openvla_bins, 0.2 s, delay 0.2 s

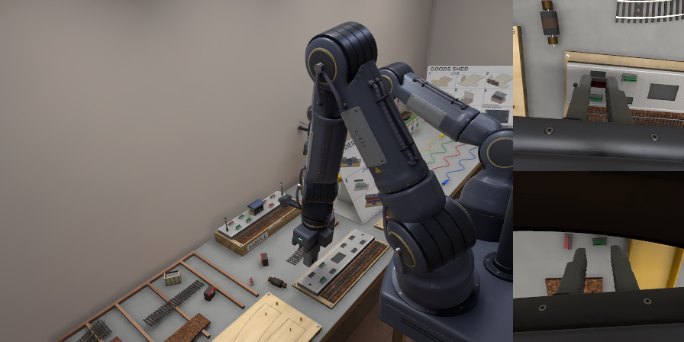R 217 -13 1427, -2 85 52, 55 -43 71, 26. L 138 223 954, -1 84 54, 69 -39 61, 16. Base. Camera 720, -10 -88 -46

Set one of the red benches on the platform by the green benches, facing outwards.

128 128 128 128 128 128 61 128 128 128 128 128 128 31 128 128 128
